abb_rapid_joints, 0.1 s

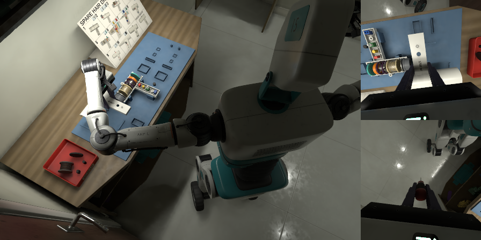R joints 126 75 -92 115 -66 115 -123, 331 -359 290, 0 0 -100, 20 98 0, 29. L joints 81 90 -77 88 -90 93 -130, 369 584 116, 0 0 -100, -79 61 0, 44. Torso joints 330. Base. Camera -255 363 1091, 43 -8 -90, -19 -98 0
T_ROB_R: MoveAbsJ [126.5,75.5,-92.0,115.2,-65.9,115.3,-123.5], vmax, fine, tool0;
T_ROB_R: g_MoveTo 28.8;
T_ROB_L: MoveAbsJ [80.5,90.1,-76.8,87.8,-90.3,93.4,-129.9], vmax, fine, tool0;
T_ROB_L: g_MoveTo 43.5;
Set_torso [330.1];
Set_base [0.0,0.0,0.0];

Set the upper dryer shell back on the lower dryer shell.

T_ROB_R: g_MoveTo 0.2;
T_ROB_L: MoveAbsJ [80.3,84.6,-75.4,91.9,-90.8,94.9,-120.5], vmax, fine, tool0;
T_ROB_L: g_MoveTo 33.6;
Set_base [0.1,0.0,0.0];
